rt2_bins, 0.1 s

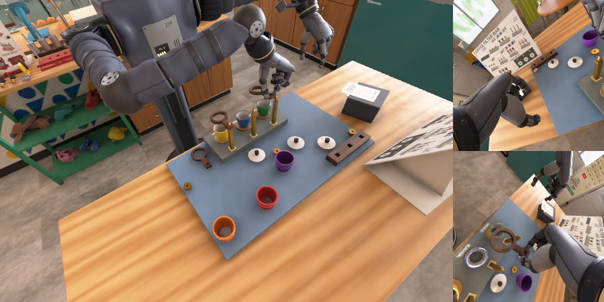R 504 131 197, 12 -16 -98, 7 99 -15, 9, tips 16 29 124, 16 61 125, 7 45 63, -10 43 56, -22 42 51. L 470 361 195, 0 0 -100, -100 0 0, 41, tips 15 -8 124, 15 -85 126, 7 -44 74, -10 -41 66, -21 -39 59. Base. Camera 860 -269 589, -54 32 -78, 61 78 -10

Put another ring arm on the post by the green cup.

0 125 137 126 127 127 128 255 128 128 128 128 128 128 128 128 128 128 128 128 128 128 128 128 128 128 128 128 128 146 128 128 128 128 128 128 128 128 128 128 128 128 128 128 128 128 128 128
